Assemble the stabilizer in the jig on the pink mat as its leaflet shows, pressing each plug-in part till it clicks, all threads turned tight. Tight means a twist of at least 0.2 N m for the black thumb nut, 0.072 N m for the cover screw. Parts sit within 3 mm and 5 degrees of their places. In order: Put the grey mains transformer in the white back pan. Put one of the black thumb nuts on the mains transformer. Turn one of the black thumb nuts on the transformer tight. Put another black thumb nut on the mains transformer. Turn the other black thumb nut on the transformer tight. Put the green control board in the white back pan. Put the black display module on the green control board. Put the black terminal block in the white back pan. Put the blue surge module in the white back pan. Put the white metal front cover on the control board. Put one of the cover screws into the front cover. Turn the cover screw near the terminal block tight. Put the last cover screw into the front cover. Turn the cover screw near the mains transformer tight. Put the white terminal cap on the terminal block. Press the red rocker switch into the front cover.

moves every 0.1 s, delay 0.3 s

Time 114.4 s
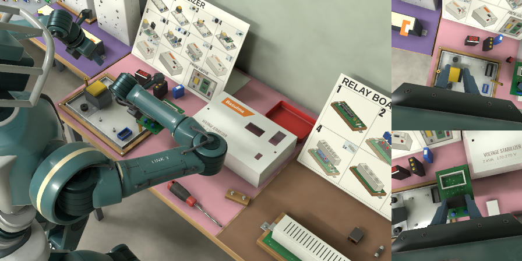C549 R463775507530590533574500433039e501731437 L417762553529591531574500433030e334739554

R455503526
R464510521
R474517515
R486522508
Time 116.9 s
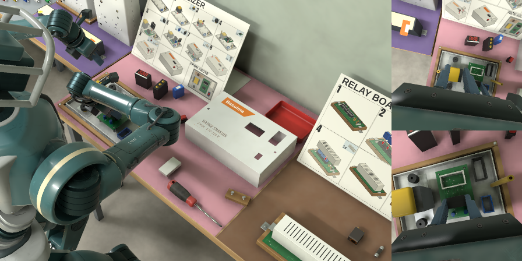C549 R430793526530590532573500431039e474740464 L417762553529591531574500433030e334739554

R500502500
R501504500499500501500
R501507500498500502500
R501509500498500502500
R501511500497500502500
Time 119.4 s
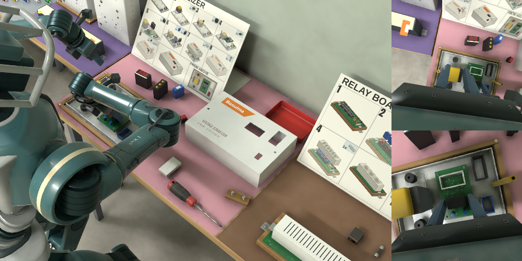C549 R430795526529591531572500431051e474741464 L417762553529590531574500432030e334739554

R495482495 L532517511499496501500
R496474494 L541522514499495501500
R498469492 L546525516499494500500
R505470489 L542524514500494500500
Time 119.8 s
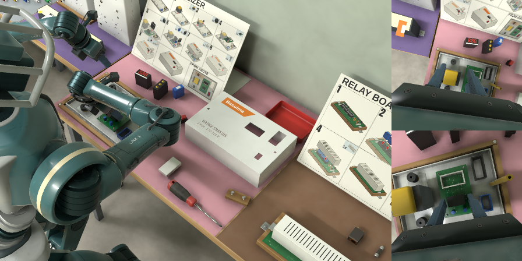C549 R429792525529591531573500431051e475740464 L422764554527591531576500435054e339741554

R514474486e517485491 L533521511500495500500
R527479481e527477483 L523516507500497500500
R537486476e535478473 L513510504500498500500
R544489472e538486464 L505505502
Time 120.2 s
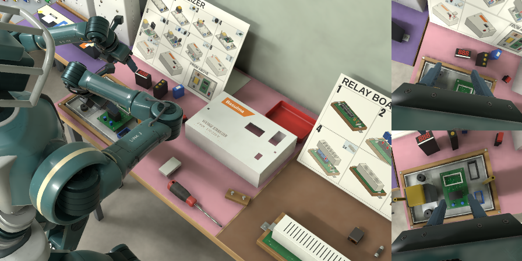C549 R429780522529591531573500431051e477735465 L440775560524592532581500441070e356746553

R546491471e537493458
R545491473
R544491474
R544491473
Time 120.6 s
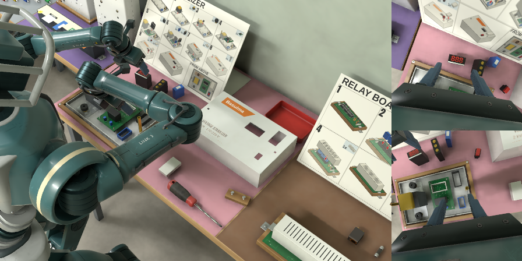C549 R443773512529591531573500431051e490727453 L447779563522592533583500444070e362747551

R545491472499499500500
R545491473
R544492474
R544492474
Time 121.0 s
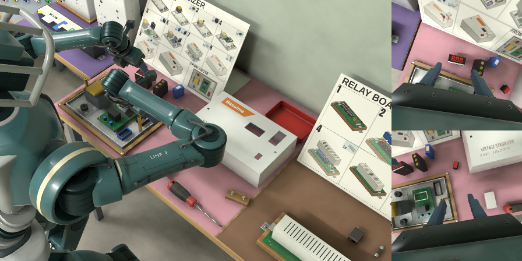C549 R463769500529591531573500431051e503725433 L447779563522592533583500444070e362747551

R545491473
R541492476
R534493480
R525495485
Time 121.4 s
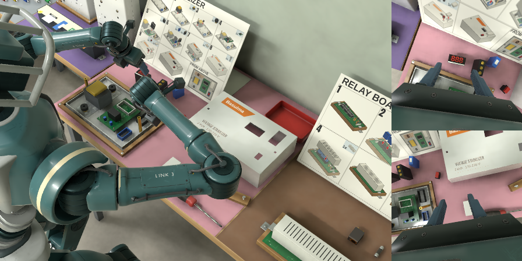C549 R482765488528591531574500432051e509723410 L447779563522592533583500444070e362747551

R516497490
R508499495
hold
hold
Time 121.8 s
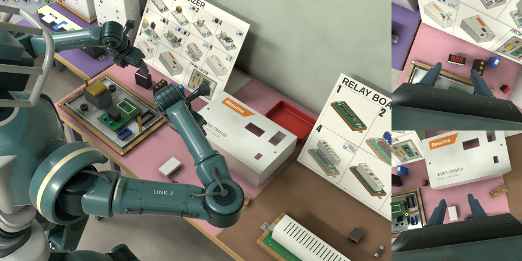C549 R496762480528591531574500432051e509722393 L447779563522592533583500444070e362747551

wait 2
L501502501
L502506503
L503512504
L504516506
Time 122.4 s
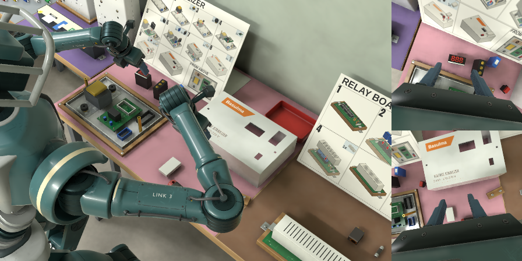C549 R499761478529591531573500432051e509722391 L447779563522592533583500444070e362747551

L504518507
L504519507500501501500
L504519506
L504517506500500500500
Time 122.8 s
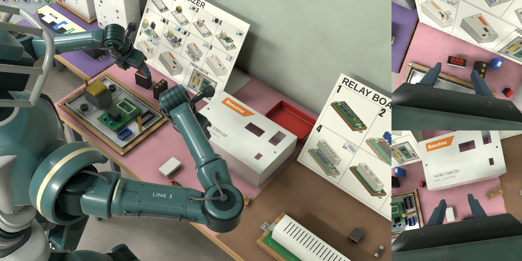C549 R499761478529591531573500432051e509722391 L448784564522592533583500444070e362749551

L503514505
L503511504
L502508503
L501505502
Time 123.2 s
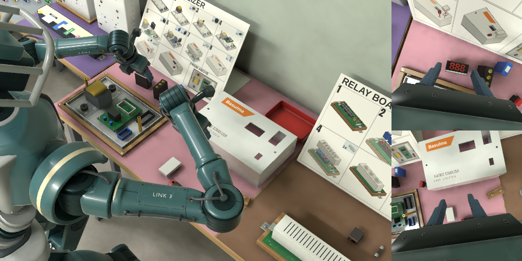C549 R499761478529591531573500432051e509722391 L450792567521592532582501443070e363751549

hold
hold
L500500500500500500460
L500500500500500500460
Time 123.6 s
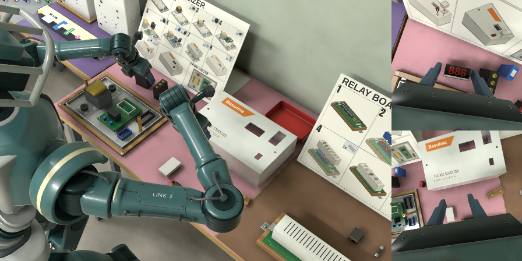C549 R499761478529591531573500432051e509722391 L451796568522592532582501443070e364752549

L500500500500500500460
L500500500500500500460
L500500500500500500460
L500500500500500500490
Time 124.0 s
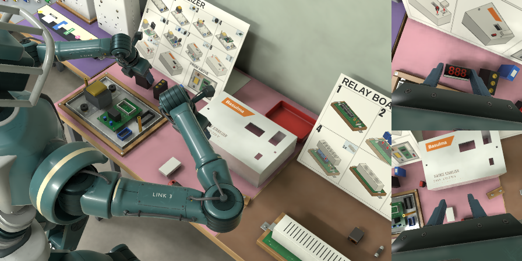C549 R499761478529591531573500432051e509722391 L451796568522592532582501443057e364752549

L500500500500500500490
L500500500500500500490
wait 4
L500494500
L500488500
L500479500
L500472500
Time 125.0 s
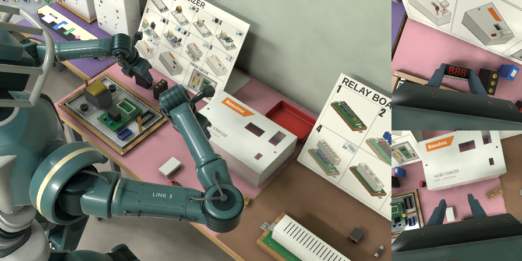C549 R499761478529591531573500432051e509722391 L451796568522592532582501443051e364752549

L499465498
L498461495500501500500
L495467488500502500500
L492476478500503500500
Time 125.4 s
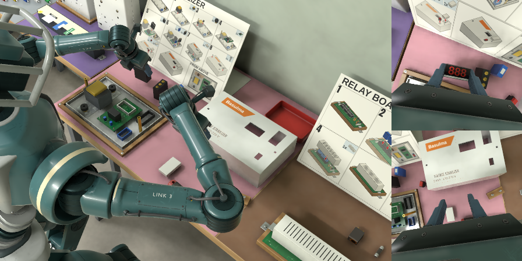C549 R499761478529591531573500432051e509722391 L451786568522592533582501443051e364749550

L488487466500504500500
L485494456500505500500
L484500453500506500500
L484503454500506500500
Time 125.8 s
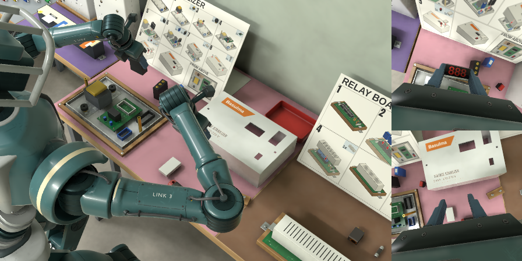C549 R499762478529591531573500432051e509722391 L448773561523592532580500440051e364744552

L486511461499505501500
L490518470499504501500
L494523481
L497523491500501500500
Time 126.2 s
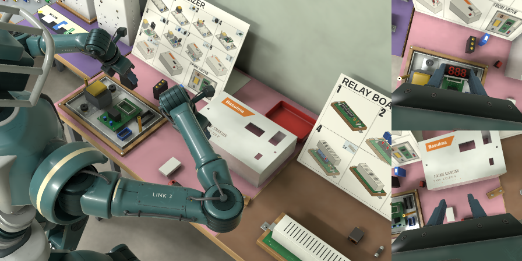C549 R499761478529591531573500432051e509722391 L441773542527591530575500434051e361747552

L499520497
L500514499
L500507500
hold
